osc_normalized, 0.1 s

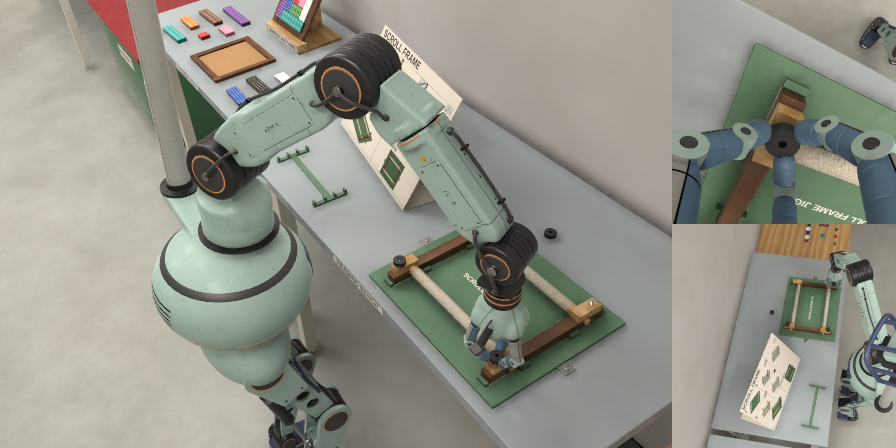R 238 -490 67, 0 0 -100, 8 100 0, 20, tips 0 -19 145, 15 8 145, -15 9 145. Base. Camera -298 -1018 1047, 33 67 -66, 86 -51 -10

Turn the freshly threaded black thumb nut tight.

[0.000, 0.000, 0.000, 0.000, 0.000, -0.331, 0.92, 0.000, 0.000, 0.000, 0.000, 0.000, 0.000, 0.000, 0.000, 0.000, 0.000, 0.000, 0.000]
